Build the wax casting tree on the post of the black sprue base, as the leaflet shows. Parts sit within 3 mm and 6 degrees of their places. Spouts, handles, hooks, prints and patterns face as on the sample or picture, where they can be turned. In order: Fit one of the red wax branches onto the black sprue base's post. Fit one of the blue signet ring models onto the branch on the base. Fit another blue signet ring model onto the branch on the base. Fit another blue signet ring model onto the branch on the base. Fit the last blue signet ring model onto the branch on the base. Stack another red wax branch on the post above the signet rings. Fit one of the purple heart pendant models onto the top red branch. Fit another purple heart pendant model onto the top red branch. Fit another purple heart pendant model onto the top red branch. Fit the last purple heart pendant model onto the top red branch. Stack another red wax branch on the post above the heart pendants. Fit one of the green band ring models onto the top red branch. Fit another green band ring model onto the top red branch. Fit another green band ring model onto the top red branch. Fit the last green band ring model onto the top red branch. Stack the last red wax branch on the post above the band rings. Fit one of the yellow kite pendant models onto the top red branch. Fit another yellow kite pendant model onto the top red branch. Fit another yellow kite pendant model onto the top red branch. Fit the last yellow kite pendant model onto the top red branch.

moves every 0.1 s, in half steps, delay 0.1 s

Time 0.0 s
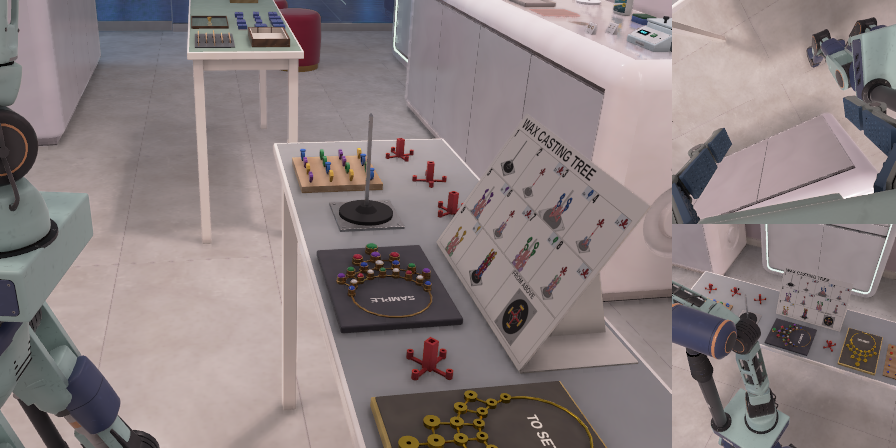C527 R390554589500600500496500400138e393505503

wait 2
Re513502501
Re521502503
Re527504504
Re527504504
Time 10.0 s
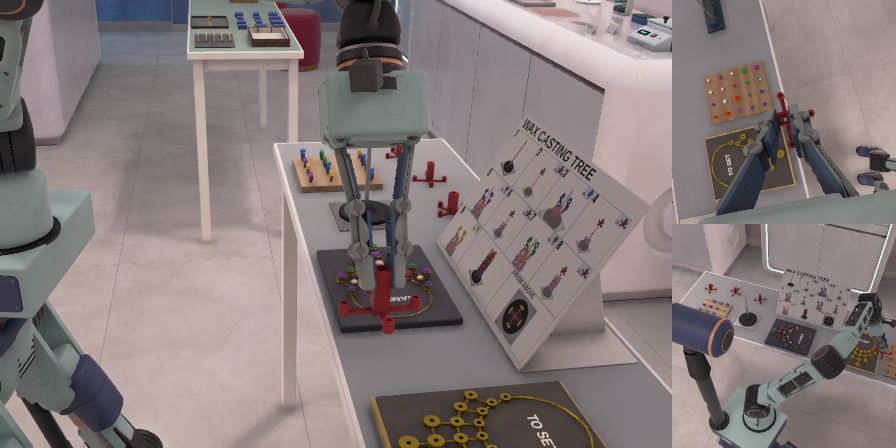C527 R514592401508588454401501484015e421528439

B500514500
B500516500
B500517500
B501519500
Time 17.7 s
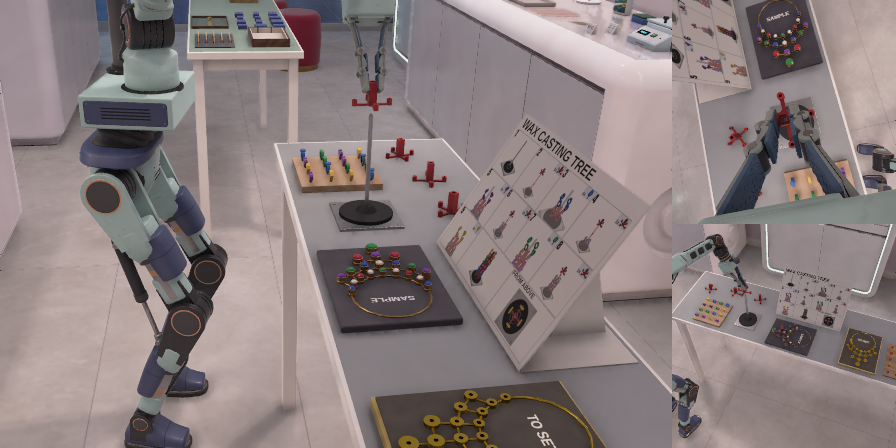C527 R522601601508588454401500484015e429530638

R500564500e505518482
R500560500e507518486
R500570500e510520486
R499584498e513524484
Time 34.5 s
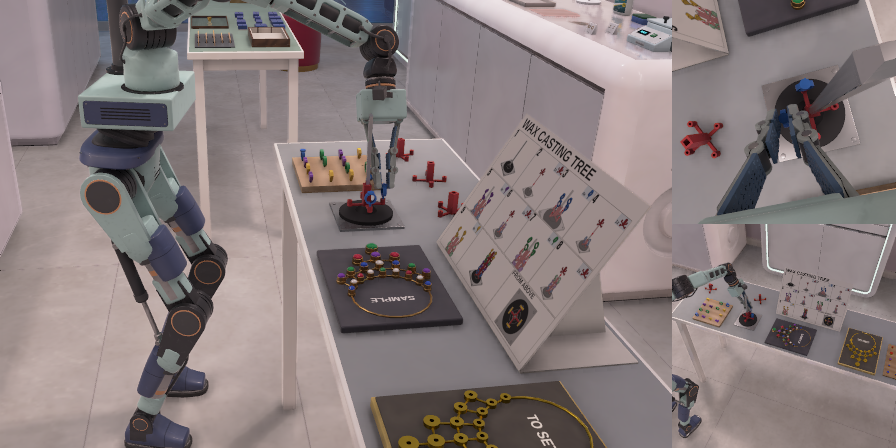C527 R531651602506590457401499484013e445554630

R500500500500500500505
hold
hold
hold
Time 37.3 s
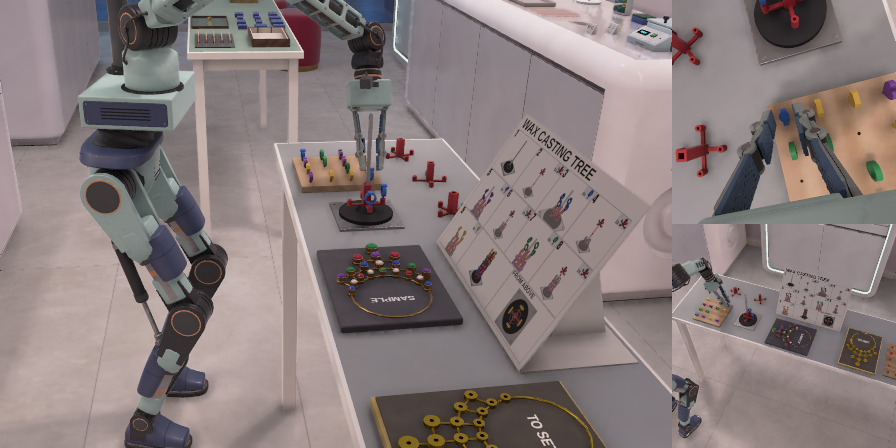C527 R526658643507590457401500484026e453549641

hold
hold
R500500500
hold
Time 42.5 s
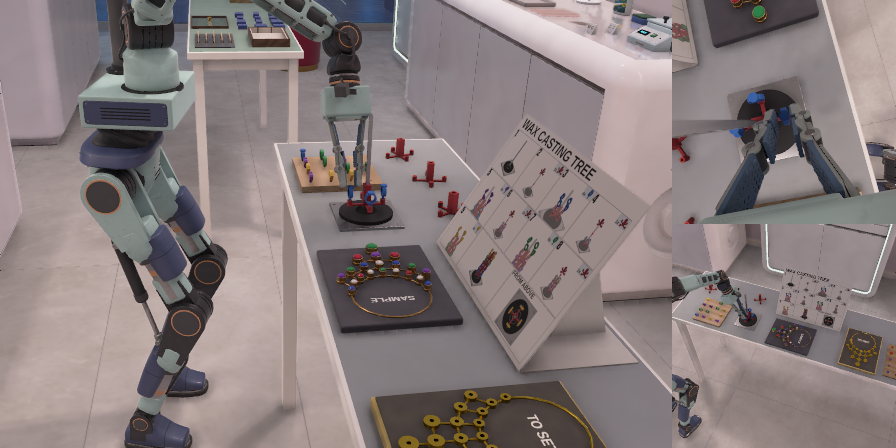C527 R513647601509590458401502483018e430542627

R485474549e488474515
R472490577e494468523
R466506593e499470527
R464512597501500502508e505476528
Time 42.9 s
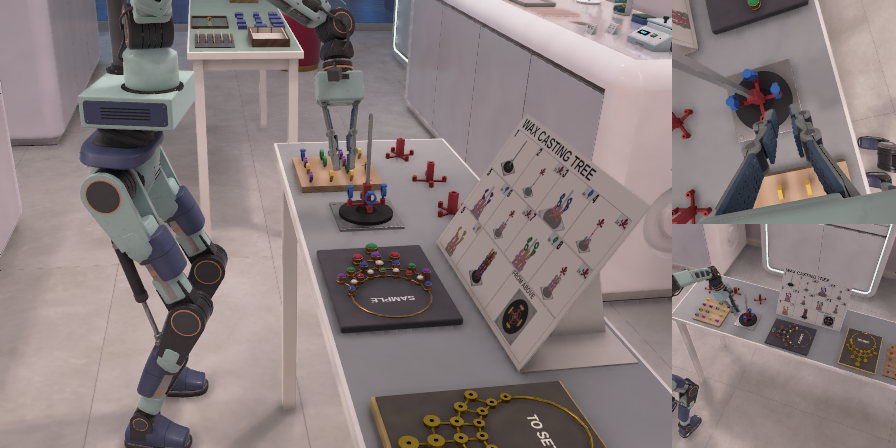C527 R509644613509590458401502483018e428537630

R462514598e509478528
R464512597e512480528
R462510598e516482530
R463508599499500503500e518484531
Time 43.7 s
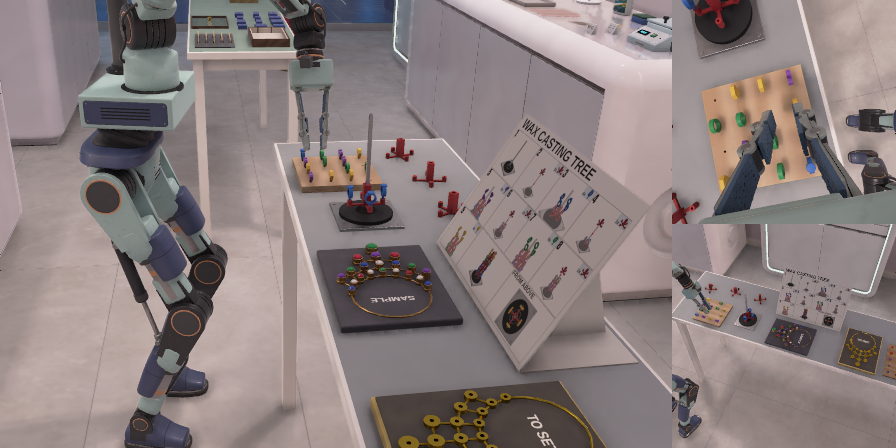C527 R493649656508590457402501483026e434529644

R467520587e540506531
R472524569e540512524
R485530534
R497530502
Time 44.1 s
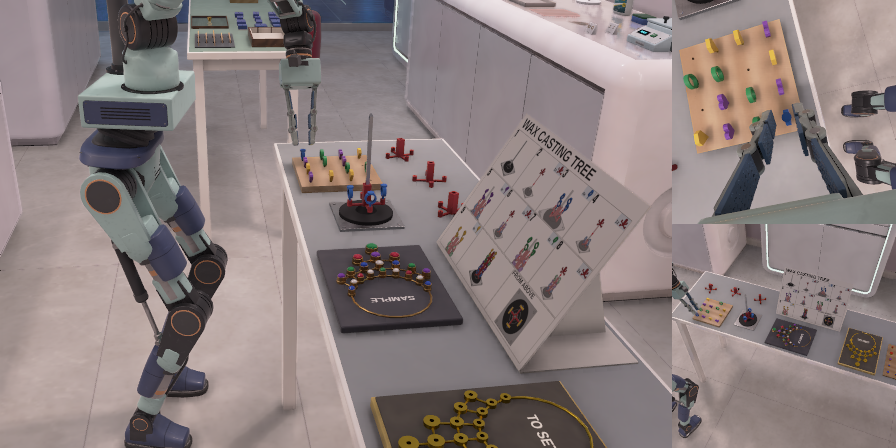C527 R486654673508590457402501483026e444530651

R502526489
R502516492
R499508496
hold
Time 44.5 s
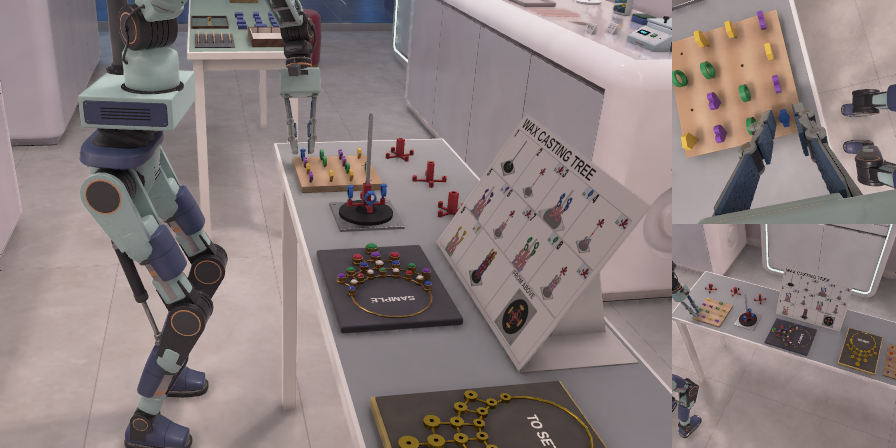C527 R486658671508590458401500483026e446533650

hold
R500500500500500500485
hold
hold
hold
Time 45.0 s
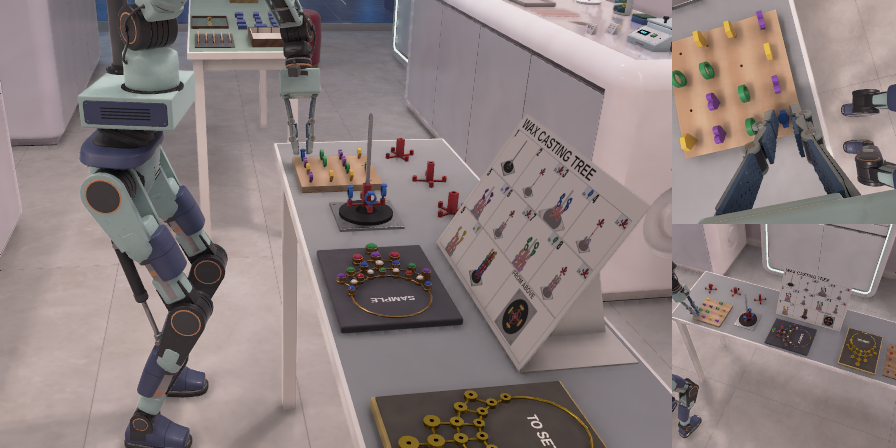C527 R486658671508590458401500483014e446533650

R502496499
R502474499
R502452499501498502500e465472502
R508452487503488508500e457476486
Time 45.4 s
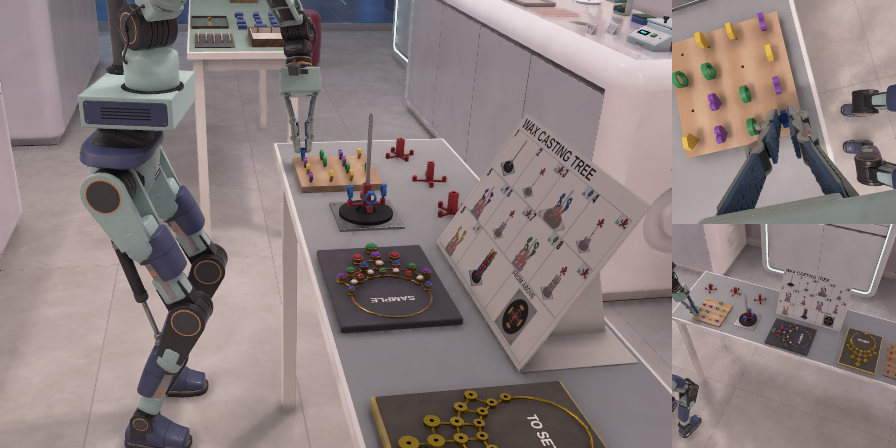C527 R487654671508590458402500483013e442529650

R515462473507474514500e455488472
R522472461510468518500e458498463
R523478456510468518500e465506459
R525484454510468515500e468514456
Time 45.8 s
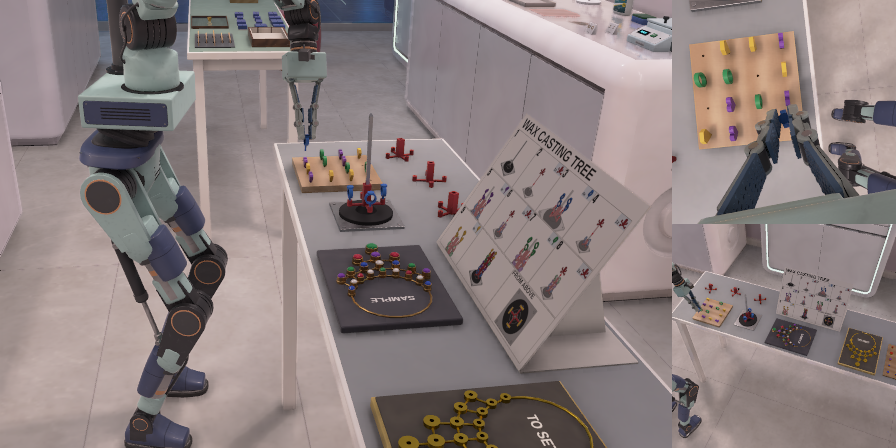C527 R490646665505593464407492464013e433528643

R526488453512466514500
R527490450511466512500
R529492449511464509500
R527494448512464507500e474532455
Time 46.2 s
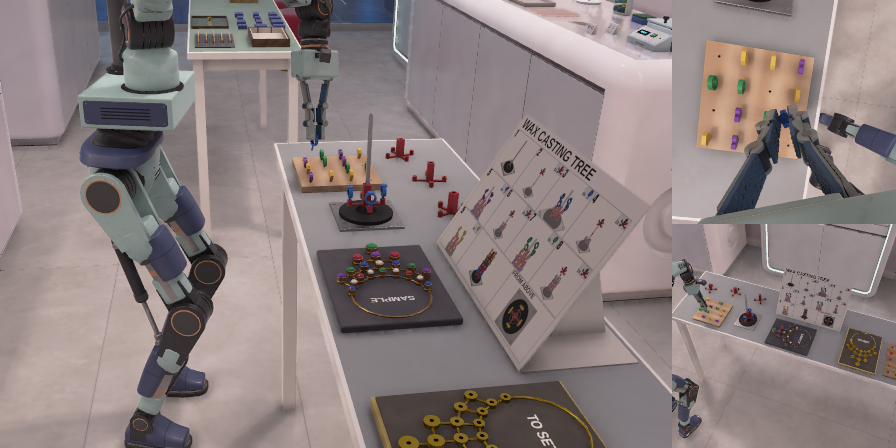C527 R496643654504596473420487442013e427533634

R529496447512464507500e478538452
R529498447511464502500e477538455
R529500447512464499500
R528502445509464496500
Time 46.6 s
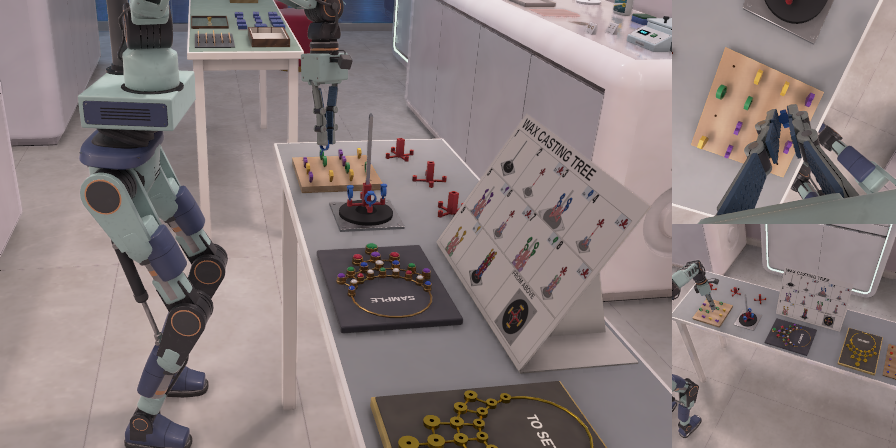C527 R501643644505598482436490424013e423539626

R530502444507464493500
R529502447508464490500
R527500448505464487500e467542465
R527502448503464486500e465544466
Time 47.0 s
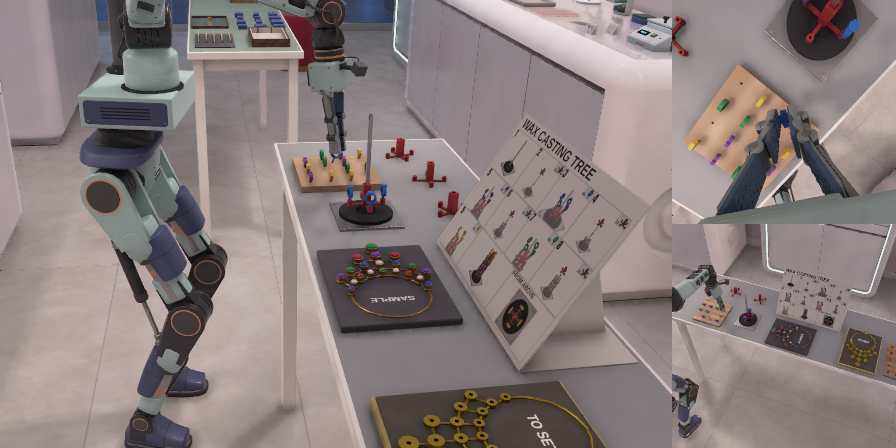C527 R507643632513599492458498409013e417547618

R526502449502464484500
R527502450500464483500
R522504451499468481500
R524506453497468481500
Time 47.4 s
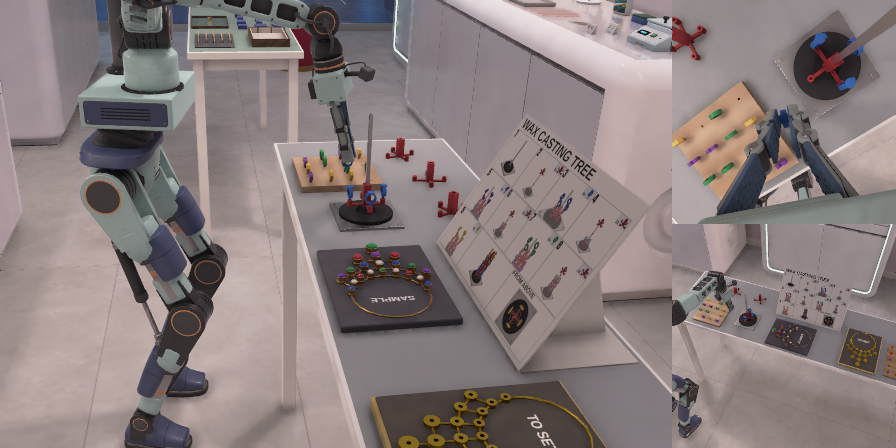C527 R513643621525597499484503401013e410556611

R523508456494468480500e472552476
R523516458494468480500e474558476
R519522461495470482500
R512516475497482488500
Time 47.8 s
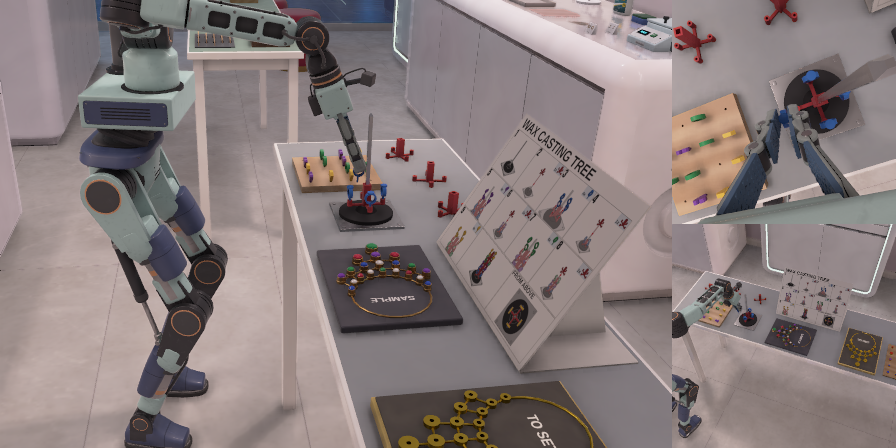C527 R518646611539592504509501400013e404567606

R504508492
hold
R500502500498500501500
hold
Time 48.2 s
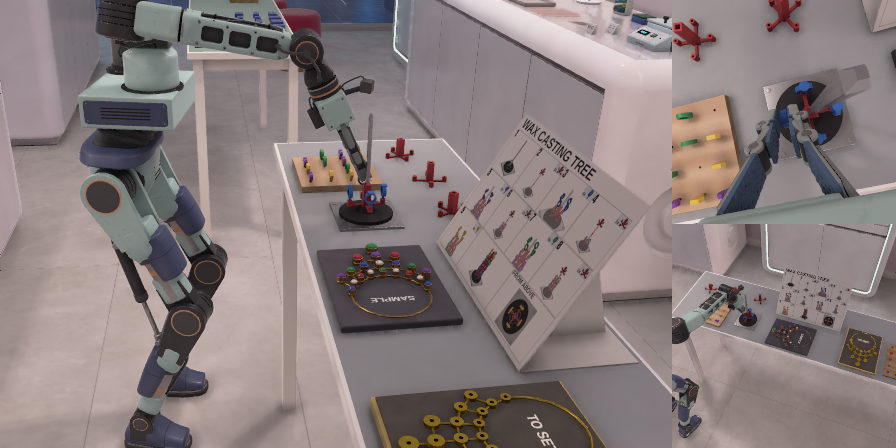C527 R519648608543590506517498401013e403572605

hold
R500502500502500499500
R500506500504498499500
R500506500
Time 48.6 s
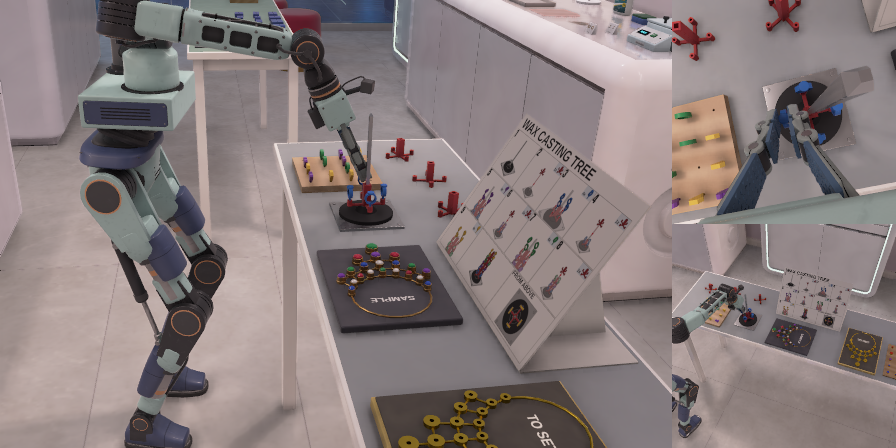C527 R519648608543590506517499402013e403573604

R500506500
R499510503
R500514500
hold
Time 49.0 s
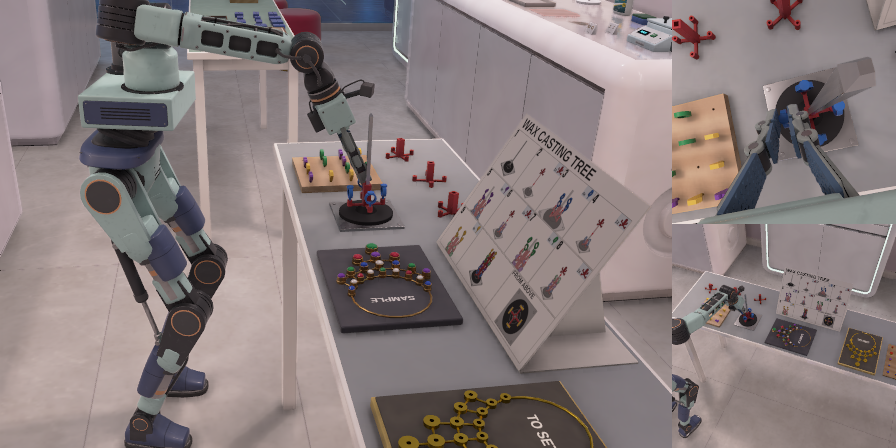C527 R519650608543590508518500402013e403574604

hold
hold
hold
R500500500500500500505
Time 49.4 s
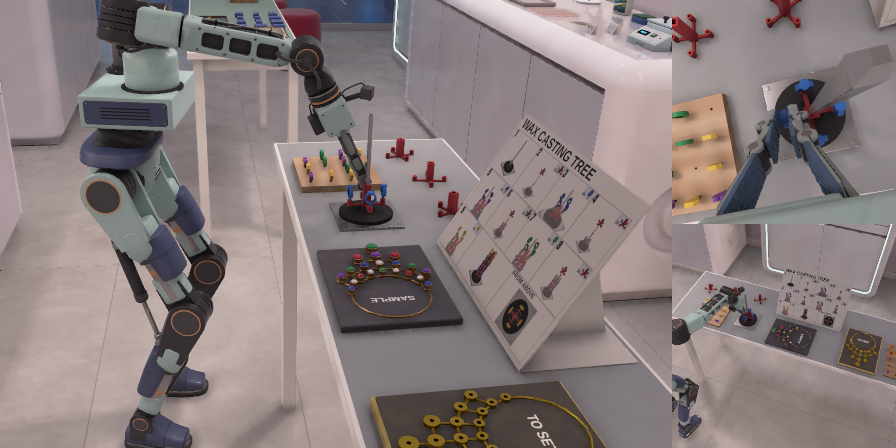C527 R519651608543590508518500402013e403574604

hold
hold
hold
hold
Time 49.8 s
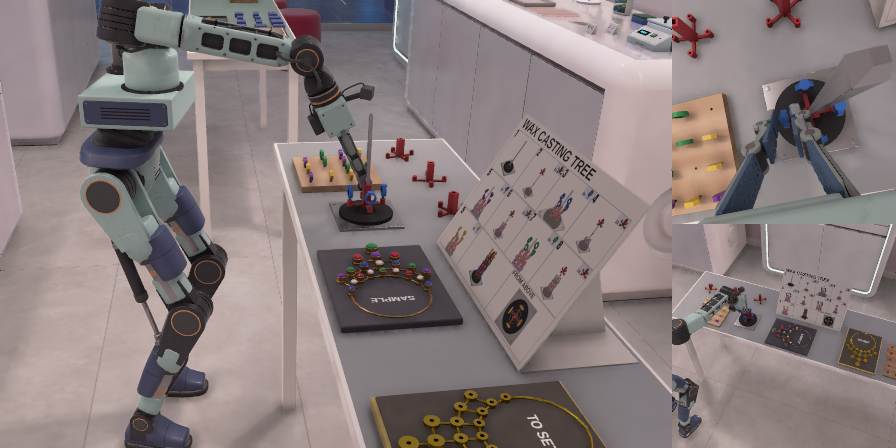C527 R519651608543590508518500402018e403574604

hold
hold
hold
hold
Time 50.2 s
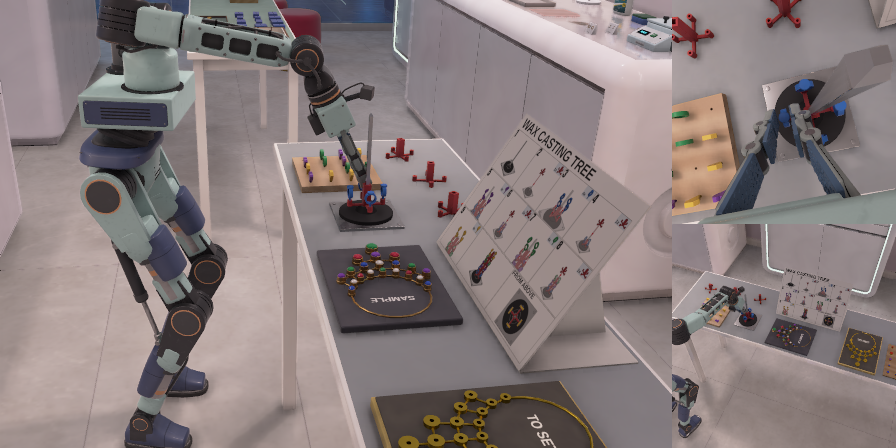C527 R519651608543590508518500402018e403574604

hold
hold
hold
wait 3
R500500500500500500493
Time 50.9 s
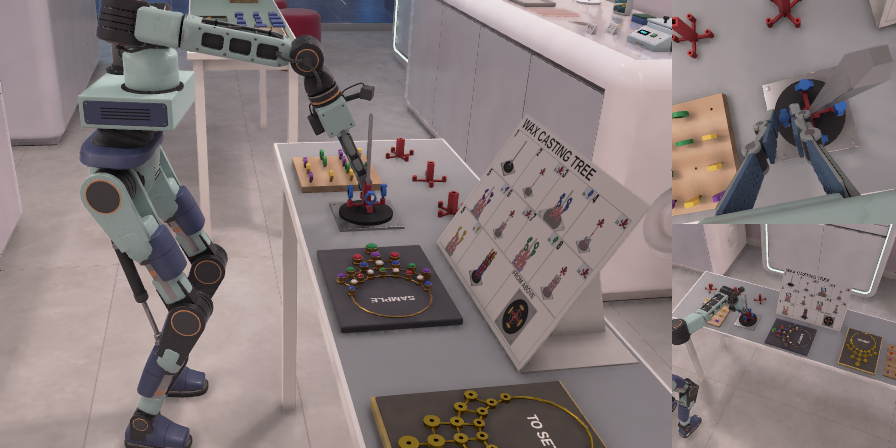C527 R519651608543590508518500402018e403574604

hold
hold
hold
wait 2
R500496500
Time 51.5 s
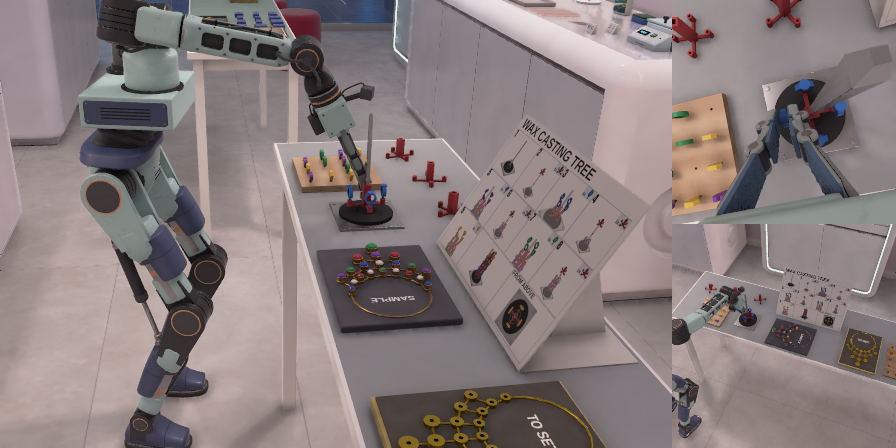C527 R519651608543590508518500402013e403574604

R500492500
R500488500
R500486500
R498488501499500496500
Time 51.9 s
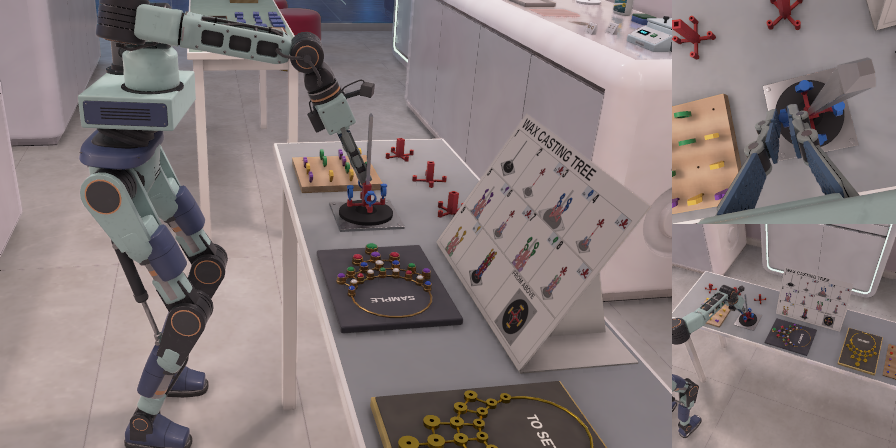C527 R519649608543590508518500402013e403573604

R497494499500500493500
R497496499500500493500
R498500501501500494500
hold
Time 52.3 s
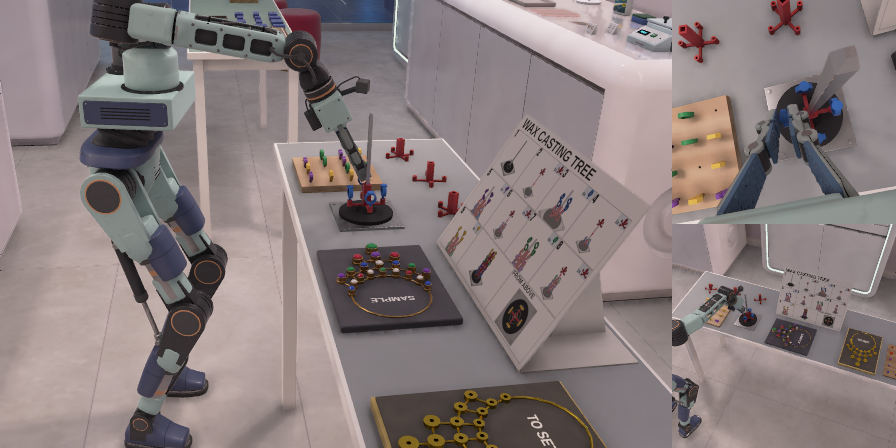C527 R519648608547588508518499402013e400573604

R499500498
hold
hold
R500504500
R500508500501498502500
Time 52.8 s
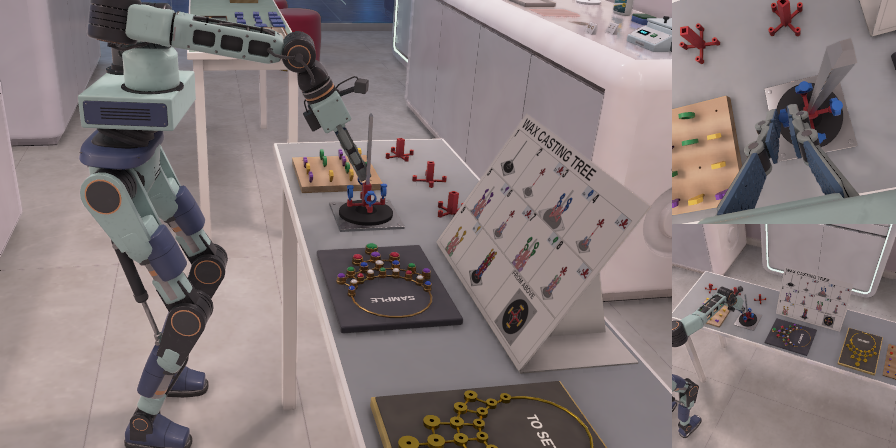C527 R519648608547588508518499402013e399573604

R500508500
R500508500
R500510500
R500512500
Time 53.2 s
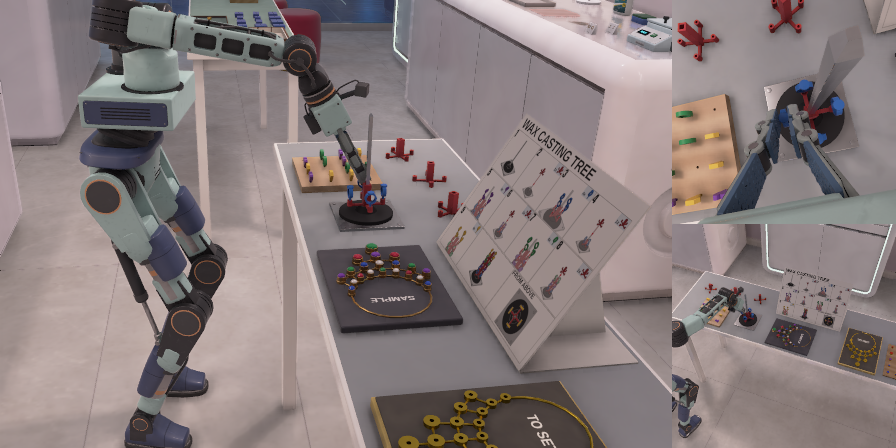C527 R519650608547588509519500402013e400574604

R500508500
Re499508498
hold
hold
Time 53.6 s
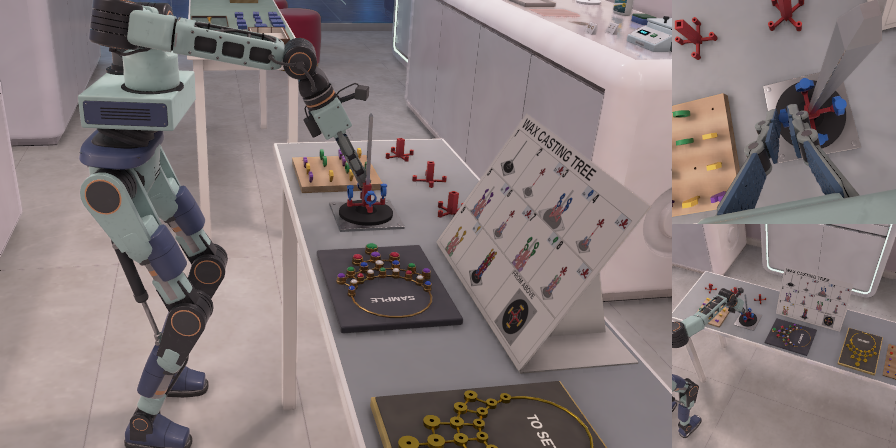C527 R519651608547588509519500402013e400575604

R500500500500500500505
hold
hold
hold
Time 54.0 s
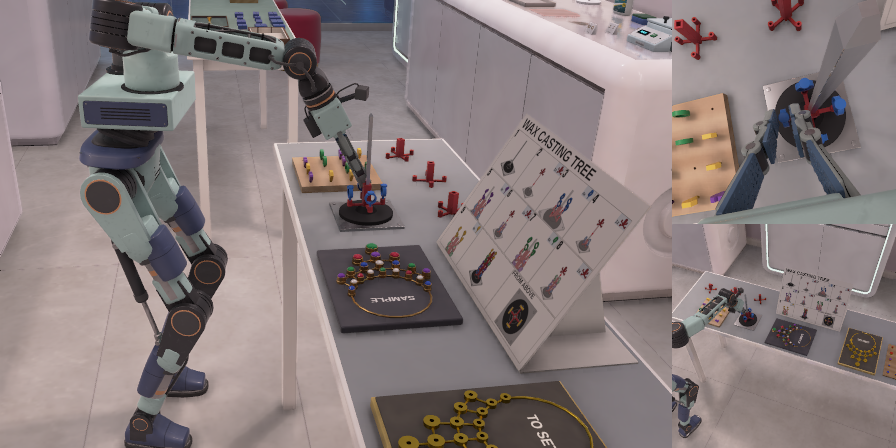C527 R519651608547588509519500402018e400576604

hold
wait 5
R496492501
R492482498
R485470496
